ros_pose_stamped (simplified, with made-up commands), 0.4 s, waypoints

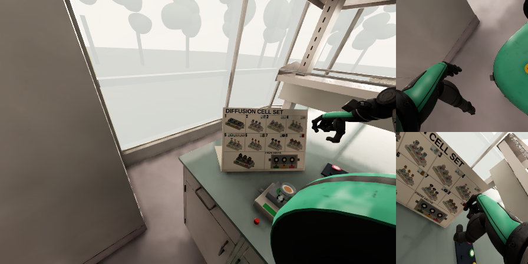R 222 -712 1065, -1 -4 -100, 88 -47 1, 26, tips 16 19 107, 16 75 108, 6 44 74, -10 40 66, -22 40 59. L 131 312 419, -13 16 -98, -99 7 14, 96, tips 15 12 123, 21 -106 124, 4 -106 125, -13 -107 122, -28 -104 102. Base. Head -32 28. Camera 122 -49 1343, 70 -47 -54, -53 -85 5
right_pose: {position: {x: 0.2220, y: -0.7118, z: 1.0651}, orientation: {x: 0.857, y: 0.515, z: -0.014, w: 0.014}}
right_gripper: {position: 0.0256}
right_thumb: {thumb_x: 0.0163, thumb_y: 0.0188, thumb_z: 0.1068}
right_index: {index_x: 0.0162, index_y: 0.0751, index_z: 0.1076}
right_middle: {middle_x: 0.0064, middle_y: 0.0438, middle_z: 0.0739}
right_ring: {ring_x: -0.0098, ring_y: 0.0403, ring_z: 0.0656}
right_little: {little_x: -0.0215, little_y: 0.0396, little_z: 0.0591}
left_pose: {position: {x: 0.1309, y: 0.3124, z: 0.4188}, orientation: {x: -0.676, y: 0.730, z: 0.104, w: 0.007}}
left_gripper: {position: 0.0960}
left_thumb: {thumb_x: 0.0150, thumb_y: 0.0120, thumb_z: 0.1231}
left_index: {index_x: 0.0211, index_y: -0.1057, index_z: 0.1242}
left_middle: {middle_x: 0.0040, middle_y: -0.1062, middle_z: 0.1253}
left_ring: {ring_x: -0.0125, ring_y: -0.1069, ring_z: 0.1215}
left_little: {little_x: -0.0281, little_y: -0.1044, little_z: 0.1022}
base: {forward: 0.0000, left: 0.0000, turn_left: 0.000}
head: {pan: -0.558, tilt: 0.490}

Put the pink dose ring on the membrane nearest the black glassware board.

right_pose: {position: {x: 0.1727, y: -0.8218, z: 0.9829}, orientation: {x: 0.954, y: 0.300, z: -0.010, w: 0.007}}
right_gripper: {position: 0.0260}
right_thumb: {thumb_x: 0.0163, thumb_y: 0.0189, thumb_z: 0.1068}
right_index: {index_x: 0.0159, index_y: 0.0751, index_z: 0.1075}
right_middle: {middle_x: 0.0064, middle_y: 0.0439, middle_z: 0.0740}
right_ring: {ring_x: -0.0099, ring_y: 0.0401, ring_z: 0.0661}
right_little: {little_x: -0.0218, little_y: 0.0396, little_z: 0.0586}
left_pose: {position: {x: 0.1311, y: 0.3124, z: 0.4186}, orientation: {x: -0.676, y: 0.730, z: 0.104, w: 0.007}}
base: {forward: -0.0001, left: -0.0001, turn_left: 0.000}
